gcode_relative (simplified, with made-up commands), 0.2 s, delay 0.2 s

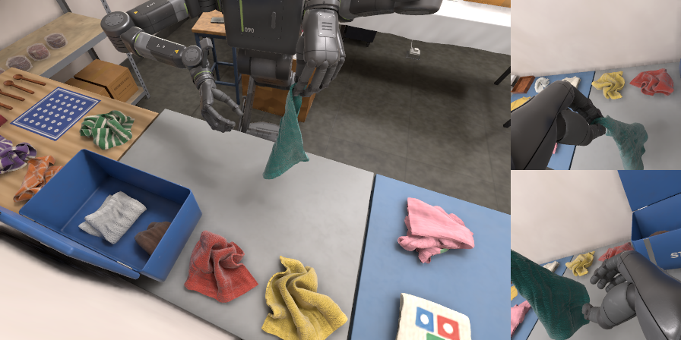R 497 23 1016, 18 90 -41, 98 -20 0, 33, tips 15 23 124, 21 71 125, 4 71 125, -13 71 122, -27 73 110. L 547 193 1190, 5 -17 -98, -91 -42 2, 0, tips 14 -39 125, 20 -51 126, 5 -52 126, -13 -48 121, -27 -49 109. Base. Camera 969 207 1514, -53 -14 -84, -25 97 0

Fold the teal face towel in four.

T1 G91 G1 X0.7 Y-3.5 Z-0.7 A0.0 B0.1 C0.7 S32.9
T2 G91 G1 X-2.2 Y-0.8 Z-0.3 A1.3 B-1.7 C-7.1 S0.0
